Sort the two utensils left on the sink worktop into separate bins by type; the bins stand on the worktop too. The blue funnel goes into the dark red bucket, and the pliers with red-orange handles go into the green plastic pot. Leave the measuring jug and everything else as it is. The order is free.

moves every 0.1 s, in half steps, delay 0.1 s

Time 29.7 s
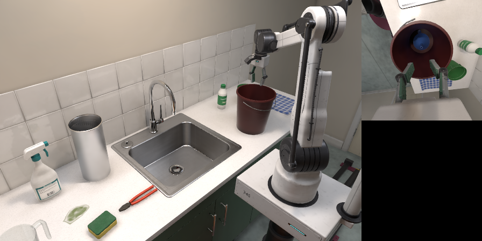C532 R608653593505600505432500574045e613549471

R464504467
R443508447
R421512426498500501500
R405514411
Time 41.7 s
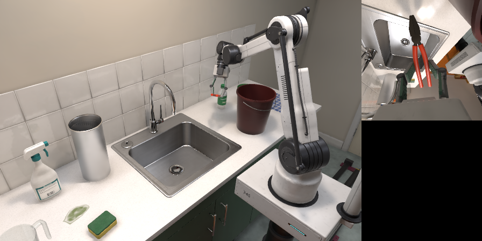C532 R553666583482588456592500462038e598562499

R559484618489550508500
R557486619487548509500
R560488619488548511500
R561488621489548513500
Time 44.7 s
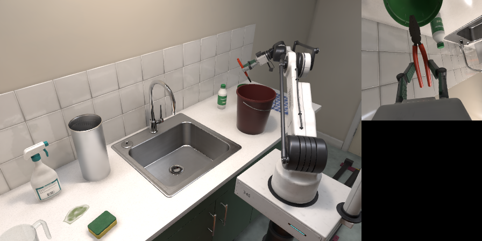C532 R607666674418556511487500401038e634610543

R510604486
R506626491
R504632495
R502624496
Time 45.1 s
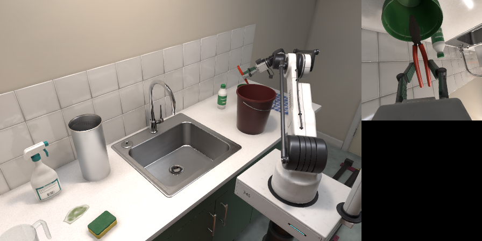C532 R608679672418556511487500401038e634612544

R500602497500500497500
R500582497
R500562500
R500546500
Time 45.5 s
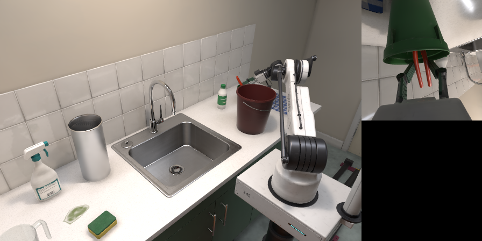C532 R608697672418557511487500401038e635620548

R500528500
hold
hold
hold
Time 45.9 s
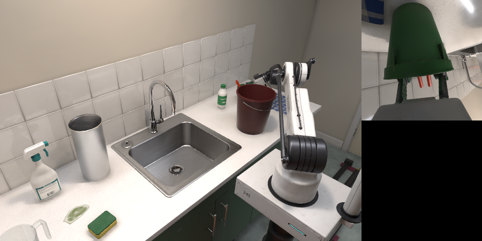C532 R608703672419557511487500401038e635623549

hold
R500500500500500500515
R500500500500500500512
hold
hold
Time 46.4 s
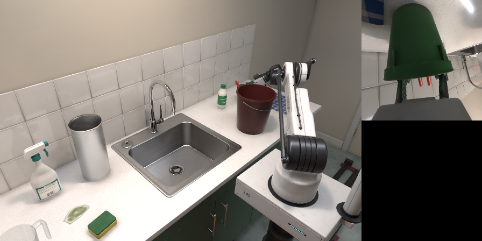C532 R608703671419557511487500401047e635623549

R504498499
R510494497499500498500
R522484497498500494500
R535470495497500490500
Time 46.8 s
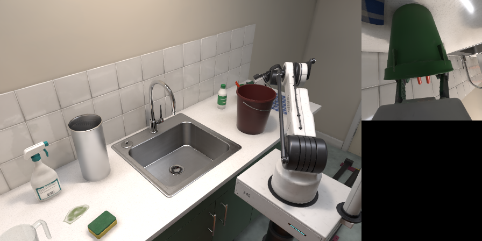C532 R608703671419557511487500401050e635623549

R547450494497500482500
R554426494497500478500
R551404493496500471540
R544386493495500469540
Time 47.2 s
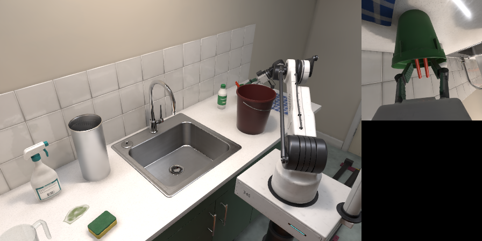C532 R615696671423563510487500401050e637618546

R535376495497500468540
R528374495495500469540
R524382495496500471540
R519398496497500475538
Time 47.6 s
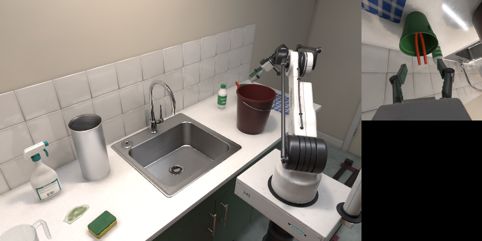C532 R621678670435576508487500401088e635608542

R516420498499500481500
R512444499498500487500
R506464501
R503482500499500496500
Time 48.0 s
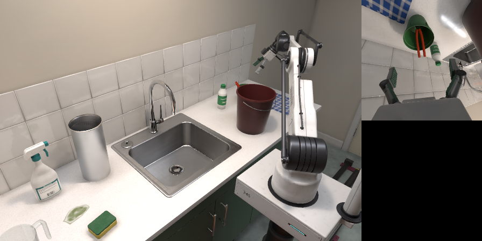C532 R624664669444583507487500401126e633603540

R500492500
hold
hold
hold
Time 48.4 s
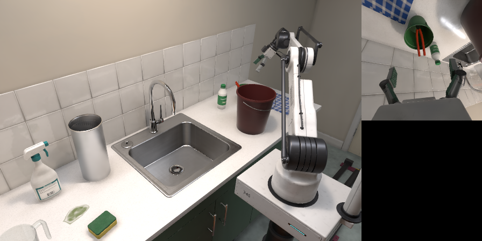C532 R624662669446584507487500401126e633602540

hold
hold
hold
hold
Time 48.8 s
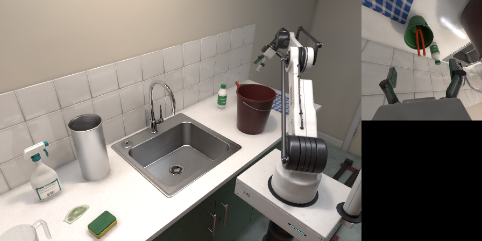C532 R624662669446584507487500401126e633602540

hold
hold
hold
hold
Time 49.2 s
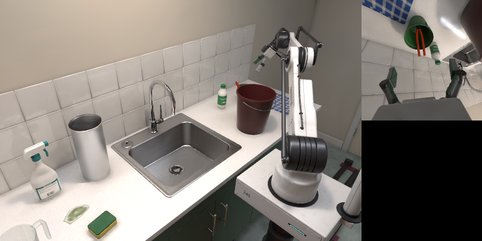C532 R624662669446584507487500401126e633602540

done
